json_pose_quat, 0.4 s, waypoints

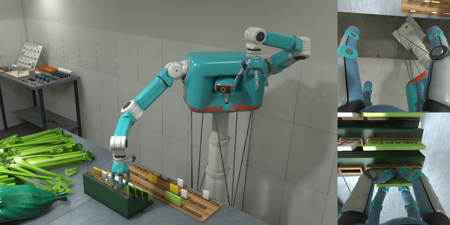R 412 -588 146, 5 1 -100, 100 -6 5, 4, tips 0 -8 122, 9 0 122, 0 10 123, -10 0 122. L 419 -2 621, 0 0 -100, 0 -100 0, 126, tips 0 73 123, 73 0 123, 0 -73 123, -73 0 123. Base. Camera 1857 -574 1063, -92 13 -36, 14 99 1
{"right": {"position": [0.412, -0.588, 0.146], "rotation": [0.014, 0.727, 0.686, 0.021], "gripper": 0.004, "thumb": [0.000, -0.008, 0.122], "index": [0.009, 0.000, 0.122], "middle": [0.000, 0.010, 0.123], "ring": [-0.010, 0.000, 0.122]}, "left": {"position": [0.419, -0.002, 0.621], "rotation": [0.000, 1.000, 0.000, -0.001], "gripper": 0.126, "thumb": [0.000, 0.073, 0.123], "index": [0.073, 0.000, 0.123], "middle": [0.000, -0.073, 0.123], "ring": [-0.073, 0.000, 0.123]}, "base": [0.000, 0.000, 0.000]}

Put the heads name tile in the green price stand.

{"right": {"position": [0.412, -0.588, 0.144], "rotation": [0.013, 0.728, 0.686, 0.021], "gripper": 0.011, "thumb": [0.000, -0.012, 0.122], "index": [0.013, 0.000, 0.122], "middle": [0.000, 0.014, 0.123], "ring": [-0.014, 0.000, 0.123]}}
